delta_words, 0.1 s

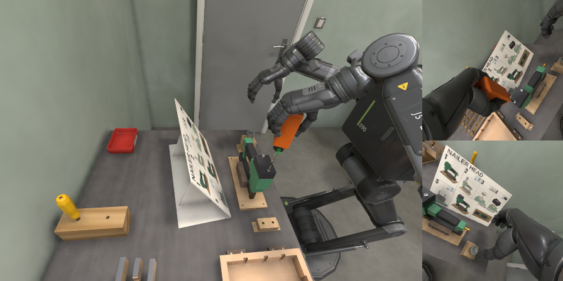R 233 357 642, 0 100 0, -100 0 -8, 72, tips 15 4 124, 21 90 125, 4 90 125, -12 91 122, -28 92 108. L 217 287 374, 0 100 -1, 94 0 -34, 36, tips 16 -21 124, 20 -72 125, 5 -72 125, -12 -65 122, -28 -68 109. Base. Camera 675, 6 67 74, 100 -8 0

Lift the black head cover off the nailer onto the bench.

R right 0 tipaway 0 close 1t500500500i500500500m500500500r500500500l500501500 L down 7 tipaway 0 close 15t503460484i500526492m500515494r500500500l500500500 B500500500
